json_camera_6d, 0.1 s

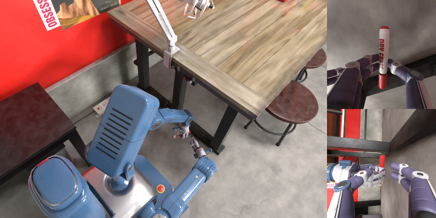R 207 222 1505, -36 -67 65, 16 64 75, 39, tips 0 -29 145, 12 28 146, -12 28 146. L 136 184 1547, -4 58 81, -30 -78 54, 11, tips 0 18 145, 12 -10 146, -12 -9 147. Camera 1491, 3 -58 -81
{"right": {"position": [0.207, 0.222, 1.505], "rotation": [0.918, -0.375, 0.127, 0.159, 0.643, 0.749], "gripper": 0.039, "thumb": [0.000, -0.029, 0.145], "index": [0.012, 0.028, 0.146], "middle": [-0.012, 0.028, 0.146]}, "left": {"position": [0.136, 0.184, 1.547], "rotation": [-0.953, 0.222, -0.207, -0.301, -0.783, 0.545], "gripper": 0.011, "thumb": [0.000, 0.018, 0.145], "index": [0.012, -0.010, 0.146], "middle": [-0.012, -0.009, 0.147]}}

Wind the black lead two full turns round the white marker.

{"right": {"position": [0.205, 0.212, 1.513], "rotation": [0.938, -0.283, 0.201, 0.054, 0.692, 0.720], "gripper": 0.040, "thumb": [0.000, -0.029, 0.145], "index": [0.012, 0.028, 0.147], "middle": [-0.012, 0.028, 0.146]}, "left": {"position": [0.136, 0.184, 1.547], "rotation": [-0.953, 0.222, -0.207, -0.301, -0.783, 0.545], "gripper": 0.000, "thumb": [0.000, 0.003, 0.139], "index": [0.012, 0.002, 0.141], "middle": [-0.012, 0.004, 0.141]}}
